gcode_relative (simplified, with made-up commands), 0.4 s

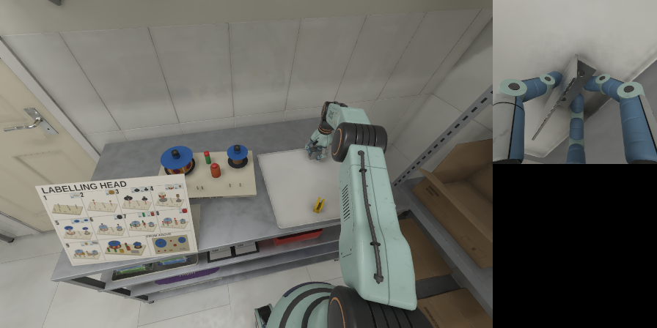R 625 -288 859, 0 0 -100, 100 4 0, 26, tips 0 -26 146, 15 12 144, -13 11 144. Base. Head -12 50. Camera 45 194 1564, 63 -14 -76, -21 -98 0

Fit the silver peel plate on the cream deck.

G91 G1 X-16.2 Y64.8 Z27.9 A0.0 B-0.1 C-1.5 S10.6
M100 (thumb) 0.0 1.1 -0.4
M100 (index) 2.3 -2.1 0.3
M100 (middle) -1.4 -1.0 0.4
